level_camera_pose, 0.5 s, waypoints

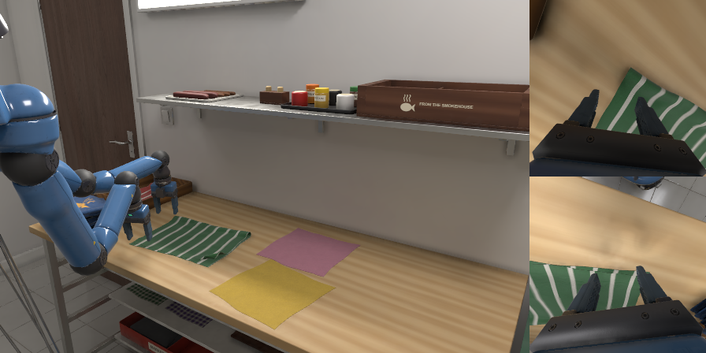R -462 661 1406, 3 98 20, -99 0 17, 64. L -418 664 1656, 2 100 8, 98 -1 -18, 64. Base. Camera 724, -1 30 95, 100 2 0
R385665601503598520401500517064 L396666664502600508598499482064 B500500500

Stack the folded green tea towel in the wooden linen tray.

B541553351
